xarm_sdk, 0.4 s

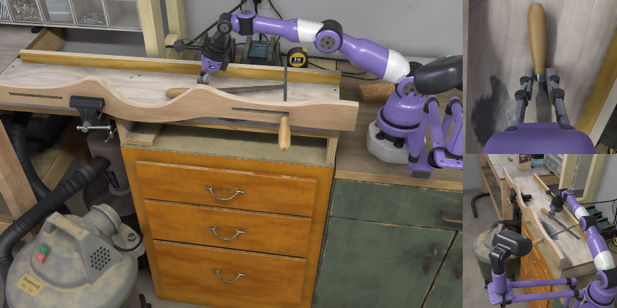R 535 -15 21, 37 3 -93, 27 -96 7, 19. Camera 252 1018 734, 14 -73 -67, -99 -17 -3
arm.set_servo_cartesian([535.5, -15.4, 21.0, 175.4, -21.1, 17.5])
arm.set_gripper_position(192)

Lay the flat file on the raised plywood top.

arm.set_servo_cartesian([535.4, -14.9, 22.1, 175.4, -21.1, 17.6])
arm.set_gripper_position(473)
